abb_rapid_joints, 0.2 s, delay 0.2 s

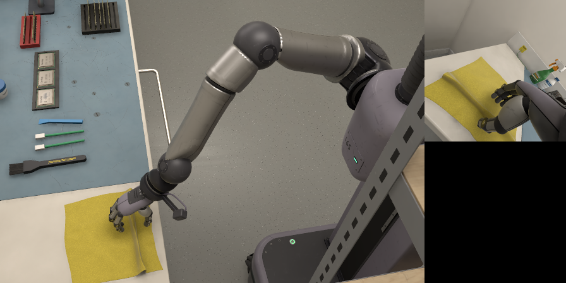R joints 119 -4 21 84 77 18 -75, 603 -3 815, 2 6 -100, 100 2 2, 44, tips 13 11 105, 18 67 105, 3 67 106, -11 68 102. Torso joints 717. Camera 575 521 1783, -16 -60 -79, -98 20 5
MoveAbsJ [118.9,-3.6,20.5,84.2,77.2,18.2,-75.3], vmax, fine, tool0;
g_MoveTo 44.0;
Set_thumb [12.8,10.7,104.9];
Set_index [17.7,67.4,105.3];
Set_middle [3.1,67.3,105.5];
Set_ring [-10.6,68.1,101.8];
Set_torso [716.7];

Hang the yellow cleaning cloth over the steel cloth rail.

MoveAbsJ [114.8,-4.6,19.9,81.1,74.5,18.2,-73.1], vmax, fine, tool0;
g_MoveTo 43.8;
Set_thumb [13.0,10.8,104.9];
Set_index [17.6,66.9,105.7];
Set_middle [3.1,67.5,105.5];
Set_ring [-10.5,68.3,101.9];
